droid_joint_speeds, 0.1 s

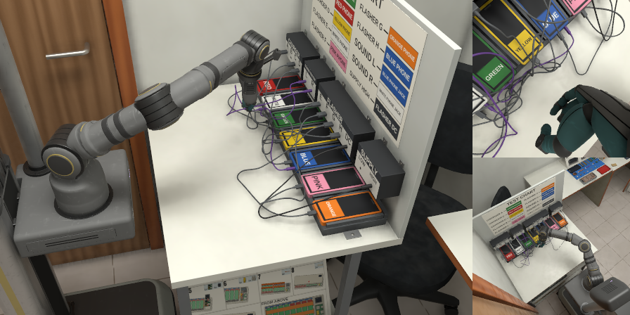R joints 23 59 75 65 139 -86 -48, 538 196 960, -2 78 -63, -11 -63 -77, 10, tips 14 24 90, 14 55 92, 6 37 62. Torso joints 486. Base. Camera 256 -980 1760, 16 74 -65, 98 -22 -1

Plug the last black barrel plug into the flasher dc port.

[-0.15, -0.02, -0.15, 0.10, 0.06, -0.02, 0.60, 0.87, 0.000, 0.000, 0.000, 0.000, 0.000, 0.000, 0.000, 0.000, 0.000, 0.000, 0.000, 0.000, 0.00]
